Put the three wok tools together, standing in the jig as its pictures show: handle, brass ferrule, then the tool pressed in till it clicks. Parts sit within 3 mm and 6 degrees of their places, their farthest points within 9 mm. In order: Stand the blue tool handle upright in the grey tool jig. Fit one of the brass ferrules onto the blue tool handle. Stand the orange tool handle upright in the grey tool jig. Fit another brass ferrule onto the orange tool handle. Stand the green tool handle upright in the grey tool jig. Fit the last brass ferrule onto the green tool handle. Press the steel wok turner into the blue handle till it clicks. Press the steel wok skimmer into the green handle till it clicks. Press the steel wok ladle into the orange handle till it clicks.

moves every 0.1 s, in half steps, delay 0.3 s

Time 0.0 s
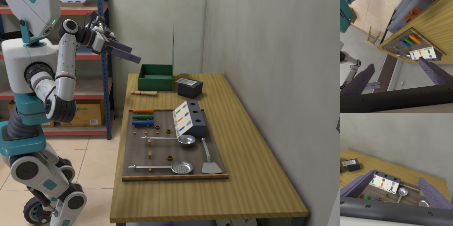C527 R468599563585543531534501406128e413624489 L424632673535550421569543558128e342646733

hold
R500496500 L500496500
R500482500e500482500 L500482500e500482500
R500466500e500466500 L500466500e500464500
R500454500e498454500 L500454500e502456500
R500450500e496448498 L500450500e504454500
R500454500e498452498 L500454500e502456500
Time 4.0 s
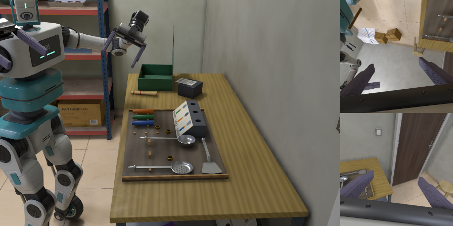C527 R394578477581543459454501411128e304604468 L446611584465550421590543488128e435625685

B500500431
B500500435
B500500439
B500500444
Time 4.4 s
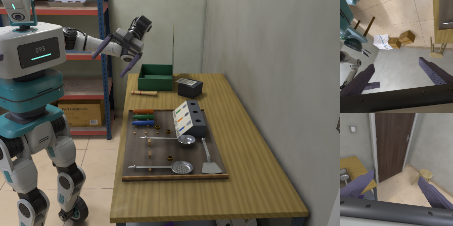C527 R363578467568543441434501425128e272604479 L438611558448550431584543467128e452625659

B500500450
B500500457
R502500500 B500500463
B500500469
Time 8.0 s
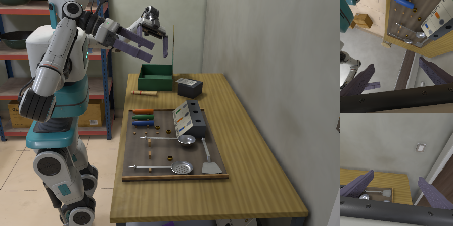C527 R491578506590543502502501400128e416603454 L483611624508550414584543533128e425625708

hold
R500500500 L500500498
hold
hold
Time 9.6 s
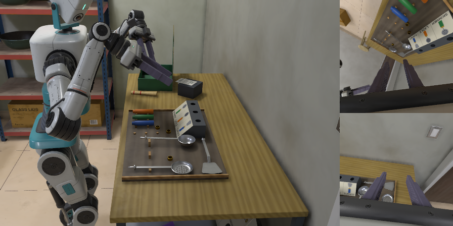C527 R504604503582557505506500400048e425623458 L479624617529566431566538565039e420623711

R533602483498500518500 L469556447519468506500
R524604496500500518500e488514503 L467560447519470508500
R515604511500500518500 L467566447519470508500
R504602524498500518500 L467572453519470506500
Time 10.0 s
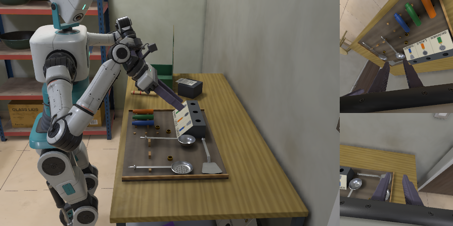C527 R514625496573568505506500400036e423633461 L473636605540577450547530583039e432619703

R494598539498500518500 L468576459519470506500e551494397
R481592552500500518500 L469582473517470506500e538472414
R471586559500500518500 L475590490517472506500e524482431
R466580565500498518500e518524518 L487592515515476507500e509512463
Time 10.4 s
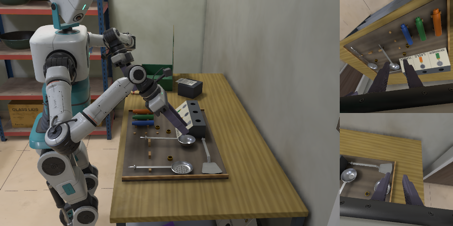C527 R518649498562578504506500400036e421635462 L466651593545585472525518595039e447618682

R461572572500498518500e525534528 L499588534513478507500
R459566574500500518500 L508572541509484505500
R458560570500500518500 L512552537506490503500
R465548557499498516500 L508532523504494502500
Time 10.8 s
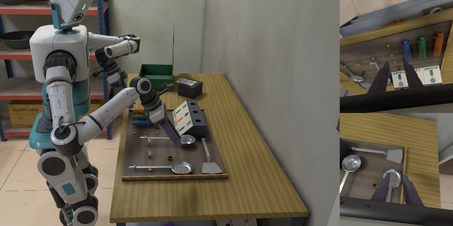C527 R512668511551586503506500400036e424638464 L461671591545589493503506600039e453616667

R478536540499498514500 L505516510502496502500
R488524521501500510500 L502506502
R495512509
R498504502500500502500
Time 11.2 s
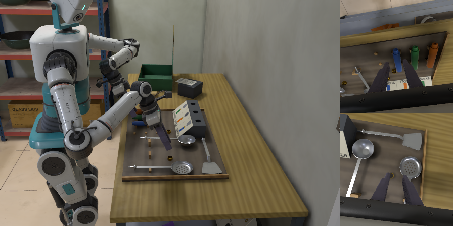C527 R503682526539592502507500400036e430646471 L463683598543590502494500600039e451621669

hold
hold
hold
L504508502
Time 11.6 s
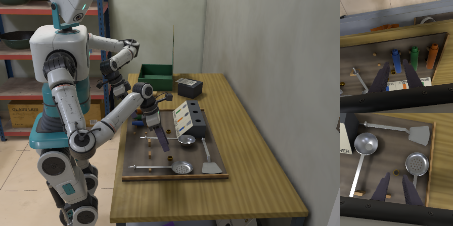C527 R501685529534594502507500400036e432649474 L463684598542591503493500600039e451622670

L508520501
L514534501
L520542502
L522542502
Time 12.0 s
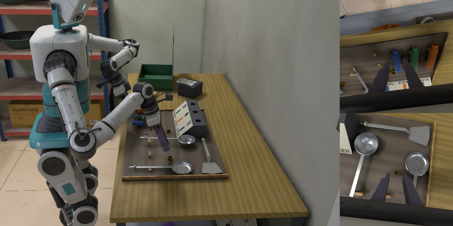C527 R501685529534594502507500400036e432649474 L463684599542591503493500600039e451622670

L516536501
L510524501
L506514501
L502506500
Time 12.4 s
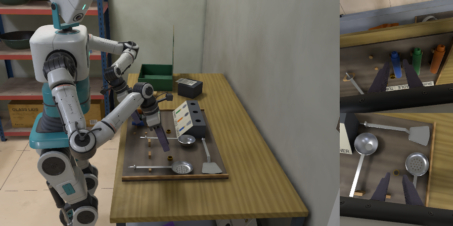C527 R501685529534594502507500400036e432649474 L467693599542591503493500600039e450626671

hold
L500500500
L500500500500502500461
hold
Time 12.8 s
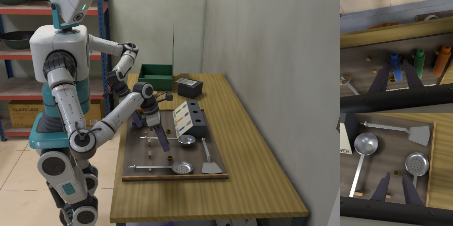C527 R501685529534594502507500400036e432649474 L469697599542591503493500600039e449627671

hold
hold
hold
hold
hold
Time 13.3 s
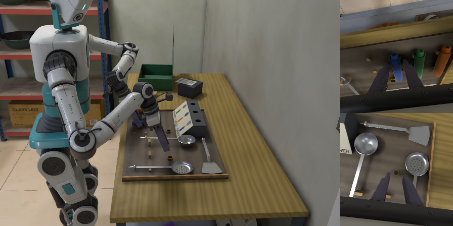C527 R501685529534594502507500400036e432649474 L469697599542591503494500600025e449627671

hold
L500488500
L502476500500498500500
L504466500494494503500
L508458497488490505500
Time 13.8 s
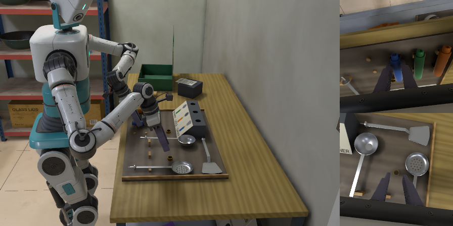C527 R501685529534594502507500400036e432649474 L469697599542591503494500600024e449627671

L516460495483482508500
L519468492479478510500
L523474492475476512500
L525474492475476512500e490498527
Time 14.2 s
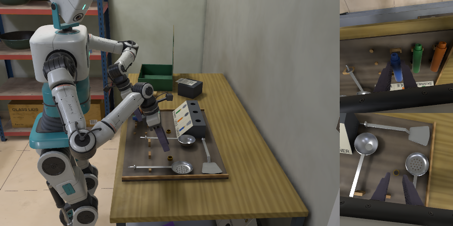C527 R501685529534594502507500400036e432649474 L471688598538592498485508599024e449624674

L529476491475476512500
R500500500 L531476491475476510500
L533476491475476510500
L535476491475476510500
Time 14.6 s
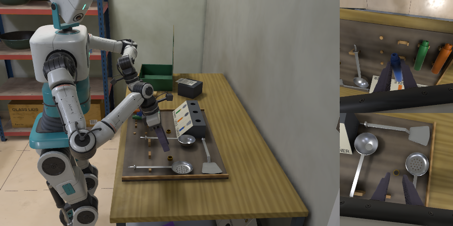C527 R501685529534594502507500400036e432649474 L475682597531594489468522592024e447624679

L535478489475476512500
L537480490477476512500
L539480490477476510500
L539478490475476510500
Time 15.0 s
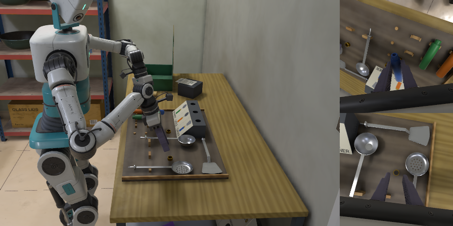C527 R501685529534594502507500400036e432649474 L483677595526593475449535579024e445626682

L541480490475476512500
L541482488475476512500
L541480488475476510500
L543480490475476510500
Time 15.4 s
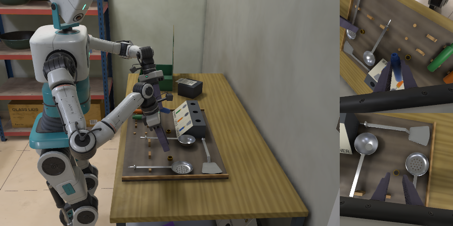C527 R501685529534594502507500400036e432649474 L493672593523589461430543558024e443629683

L543482490475476512500
L543482490475476512500
L545484490477476510500
L545484490475476510500
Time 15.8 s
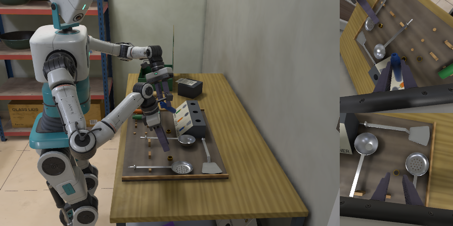C527 R501685529534594502507500400036e432649474 L501669590523584450419545538024e443631683

L543484490475476510500
L543486492475476510500
L543486492475476512500
L545486492475476512500
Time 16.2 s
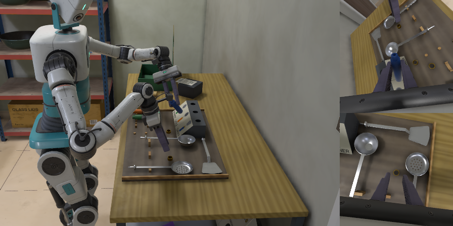C527 R501685529534594502507500400036e432649474 L511665588526575439410542513024e443634681

L543488492477476510500
L541490492477476510500
L541492492475476512500
L541494492475476512500
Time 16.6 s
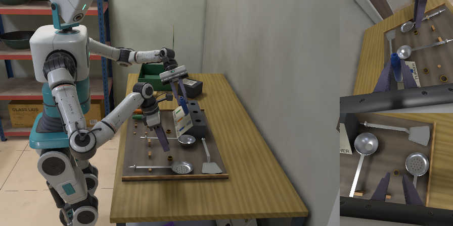C527 R501685529534594502507500400036e432649474 L523662586532564430406532486024e443638677

L540496494475476512500
L538496496475476512500
L532500497477476510500
L528502497479476510500
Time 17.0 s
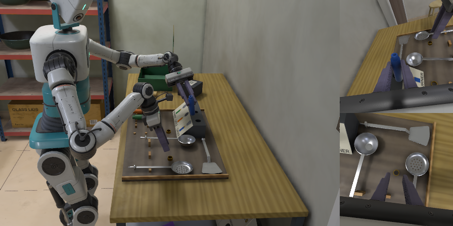C527 R501685529534594502507500400036e432649474 L531661585539555426408520467024e442640674

L520508498481482510500
L514510499485486507500
L508512499492492503500
L502510500
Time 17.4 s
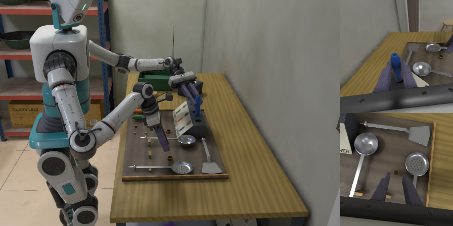C527 R501685529534594502507500400036e432649474 L538661584548545425414505448024e441644672

L500506500500500500500
hold
hold
R504510500 L498502498
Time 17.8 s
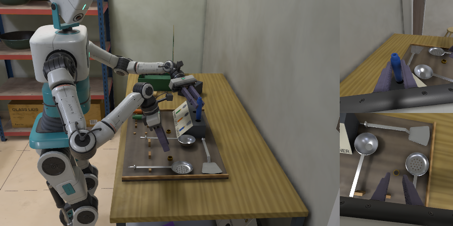C527 R501685529534594502507500400036e432649474 L539664584551542425417500444024e440647670

R506520499 L498508498
R510534501 L500512498
R516546502 L500516498
R516546502 L500522500
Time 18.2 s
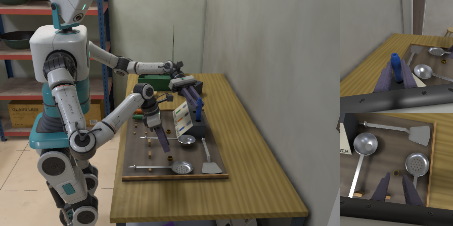C527 R502687528534594502507500400036e432649474 L539665584551542425417500444024e440647670

R514538501 L500526500
R510524499 L500530500
R506514499 L498536500
L498538500
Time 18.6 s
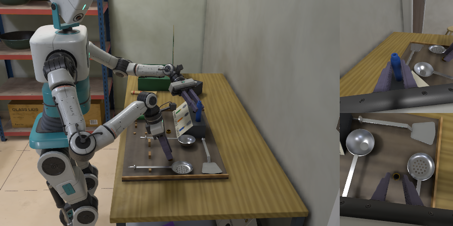C527 R505696529534594502507500400036e431651476 L539669584551542425417500444024e439649669

R500502502 L500534500
L500526500
L500518500
L500510500
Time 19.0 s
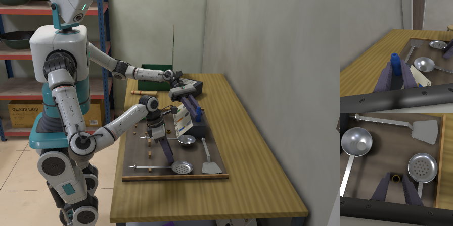C527 R506699529534594502507500400036e431652476 L539677583550542425417500444024e437651668

hold
hold
R500500500500500500464 L500502500500500500515
hold
hold
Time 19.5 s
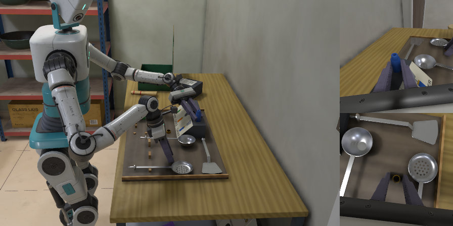C527 R506699529534594502507500400036e431653476 L539680583551542425417500444024e437653666

hold
hold
L500500500
hold
hold
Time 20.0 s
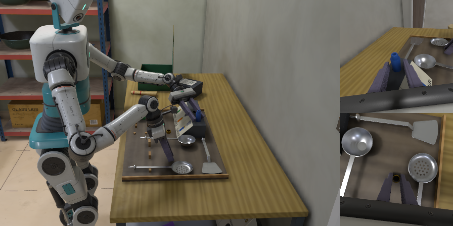C527 R506699529534594502507500400021e431653476 L539680583551542425417500444039e437653666

hold
L500498502
R500492500 L495494509
R502480500 L486490517
R507464505500498500500 L475486530504504500500
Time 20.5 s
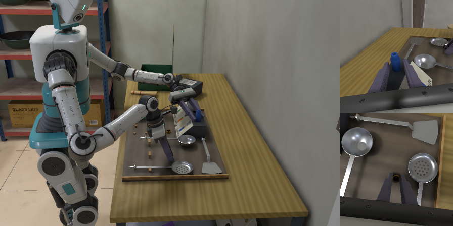C527 R506699529534594502507500400021e431652476 L539680584551542425417500444039e437653666

R515454511500494500500 L466480539510510495500
R534444525500490502500 L463484536517518492500
R552438539500486502500 L460492528523524490500
R561438551500482500500 L460496524523526488500
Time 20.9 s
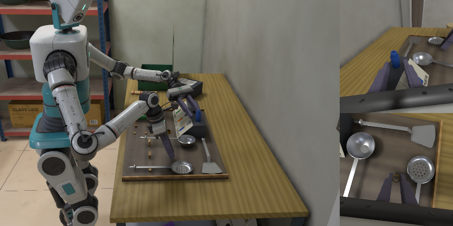C527 R507693530535594503508500400021e433651476 L535677589549544425416502446039e435653671

R564444556500482498500e575470545 L458498524523528488500
R564448560500484498500 L456498524525528488500
R562452562502484498500 L456498524525526488500
R559456569502484498500 L456500524525526490500
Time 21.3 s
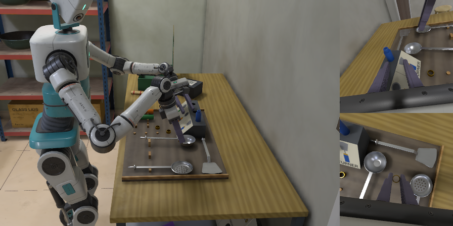C527 R521678541533594507521500402021e451647487 L524675596539554425408519466039e433649682

R555456573500484498500 L452502525525526490500
R549458578500482498500 L452500525525528488500
R542464582502482498500 L452502525525528488500
R530470590502482498500 L452502525525526490500
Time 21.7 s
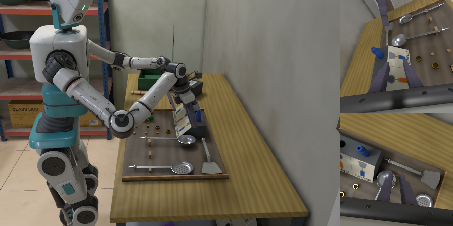C527 R532669554532594511532500405021e462642498 L516675600531564429406531487039e432646687

R519476591500480498500 L452502525525526490500
R505490580500480498500 L452502525523526488500
R494506565502484500500 L452502525523526488500
R492518541502488500500 L450504525525526490500
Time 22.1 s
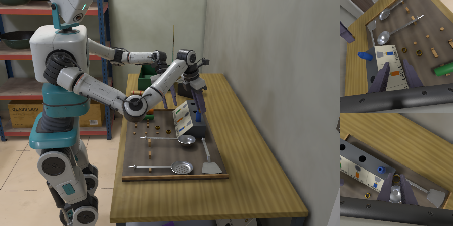C527 R540662573530594515545500411021e472634514 L505676606523574437409540513039e431641693

R494520521500492500500 L452504525525526490500
R497520506500496500500 L452504525525526490500
R498514500e494514503 L452504527525526490500
R500508498 L454504524525528488500
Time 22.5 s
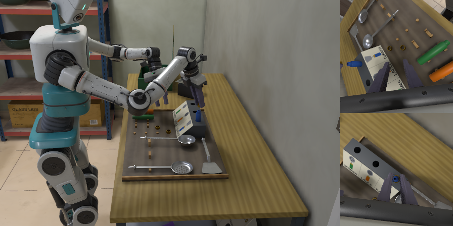C527 R539663585529594519555500416021e474632523 L494676612519583448418543538039e429637698

L456504524525528488500
R500500500 L454504524525526490500
L456504524525524490500
L458506522523526490500
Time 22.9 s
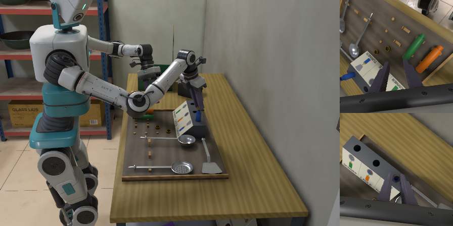C527 R539666586528594519556500417021e473634523 L483677617518590461433540562039e427633702

L460506522523526488500
L460508524525526488500
L462508522525526490500
L466508521525526490500
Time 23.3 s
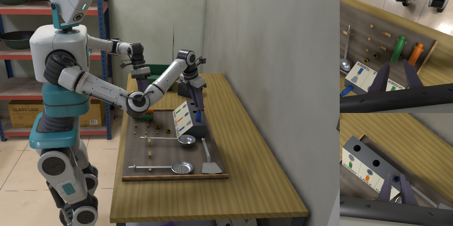C527 R539666586528594519556500417021e473634523 L474678622520595475450532581039e426630704

L470510519525526488500
L473512517525526488500
L479512514523524490500
L489510511519520492500
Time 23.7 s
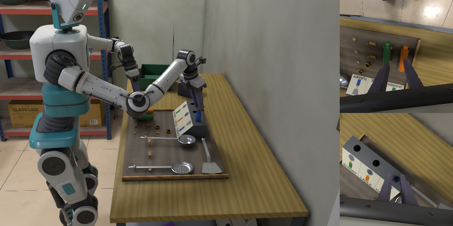C527 R539666586528594519556500417021e473634523 L465680627526596489470519594039e426628705

L495510507515516493500
L498508504512512495500
L500504502506506497500
L502502500502502500500
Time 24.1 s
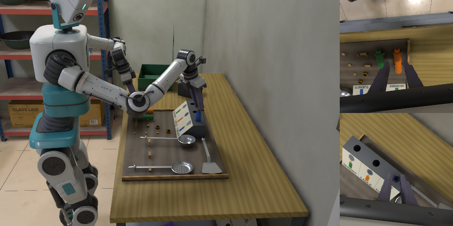C527 R539666586528594519556500417021e473634523 L462682630532595500488504599039e428628704

hold
L500500500
hold
hold
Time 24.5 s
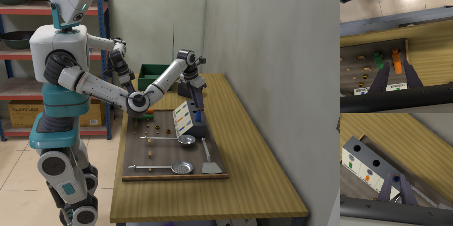C527 R539666586528594519556500417021e473634523 L462683630534594502493500600039e429628703

R500504502 L502508500
R502508504 L506520501
R502512504 L512536503
R500516502 L516546502e494512501
R498520500 L514546501
R498524498 L512538501
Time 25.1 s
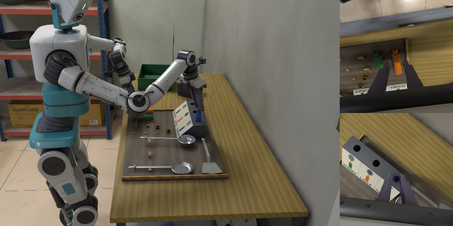C527 R539667586528594519556500417021e473635523 L462685630534594502492500600039e428629703

R498534498 L510526501
R498544498499500506500 L508516499500502500500
R498544496 L504508500
R496538498497500506500 L502502500
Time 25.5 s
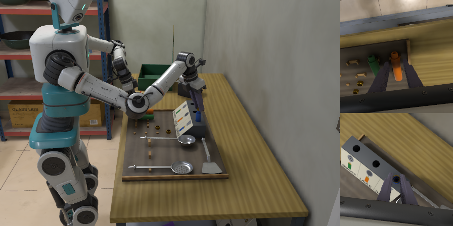C527 R539668586530593520556500417021e472636523 L465695631534594502492500600039e427632703

R496540498
R496540498
hold
R496534496
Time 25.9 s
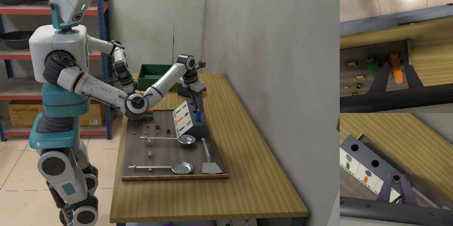C527 R540671586530594520556500417021e472637523 L466697631534594502493500600039e426633703

R496526496498500504500
R496516498
R496510498
R498504498500500502500
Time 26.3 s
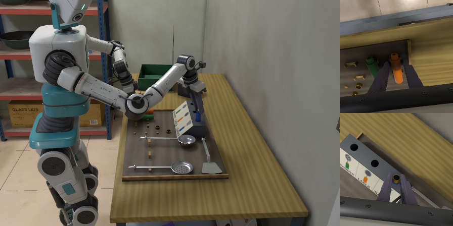C527 R540671586529594519556499417021e472637523 L466697631534594502493500600039e426633703

R498502498
hold
hold
R498502500498500502515 L500500500500500500461
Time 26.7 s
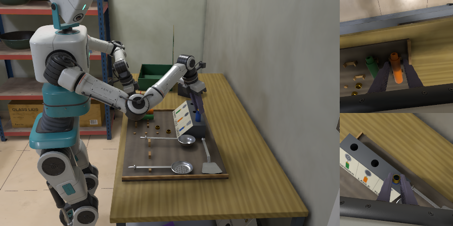C527 R540671586529594519556500417021e472637523 L466697631534594502493500600039e427633703

hold
hold
hold
hold
hold
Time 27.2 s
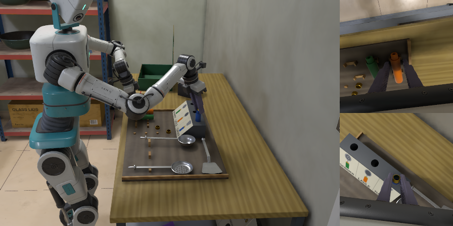C527 R539671586528594519556500417035e472636523 L466697631534594502493500600024e427633703

hold
hold
hold
hold
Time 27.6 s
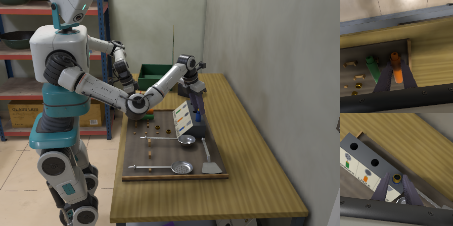C527 R539672586528594519556500417036e472636523 L466697631534594502493500600024e427633703

hold
hold
R500500500497500506500
R502498500491500513500
R504496502486500521500
